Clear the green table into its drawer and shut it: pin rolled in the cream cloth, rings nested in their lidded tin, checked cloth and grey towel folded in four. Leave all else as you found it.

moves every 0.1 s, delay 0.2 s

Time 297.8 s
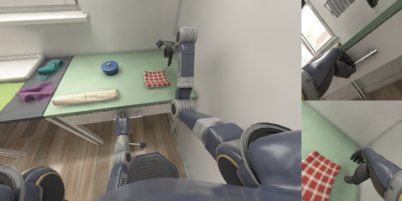C555 R528592395498599514486486598060t515509624i521584625m504584625r487584622l473587609e538602310 L463647320490567573509574433003t515462624i519444625m504444625r488442622l472446609e471612190 E491554

B491500500
B490500500
B489500500
B488500500
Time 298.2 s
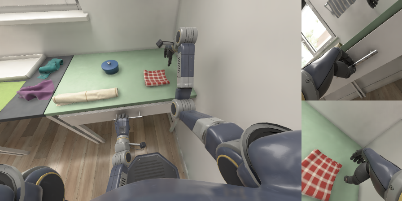C555 R528593395498599514486486598060t515509624i521584625m504584625r487584622l473587609e538602311 L463647320490567573509574433003t515462624i519444625m504444625r488442622l472446609e471612190 E491554

Lt503472487m500509496 B488500500
B487500500
B486500500
B486500500
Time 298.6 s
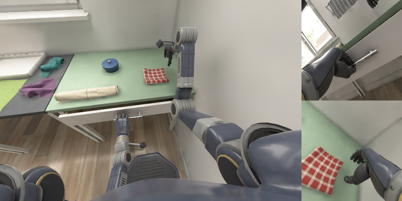C555 R528592395498599514486486598060t515509624i521584625m504584625r487584622l473587609e538602310 L463647320490567573509574433003t515462624i519444625m504444625r488442622l472446609e471612189 E491554

B485500500
B484500500
B484500500
B484500500
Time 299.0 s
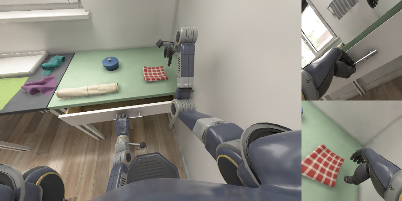C555 R528593395498599514486486598060t515509624i521584625m504584625r487584622l473587609e538602311 L463647320490567573509574433003t515462624i519444625m504444625r488442622l472446609e471612190 E491554

B484500500
B483500500
B483500500
B483500500
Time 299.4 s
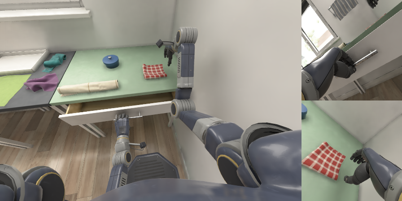C555 R528592395498599514486486598060t515509624i521584625m504584625r487584622l473587609e538602310 L463647320490567573509574433003t515462624i519444625m504444625r488442622l472446609e471612189 E491554

B483500500
B483500500
B483500499
B483500499
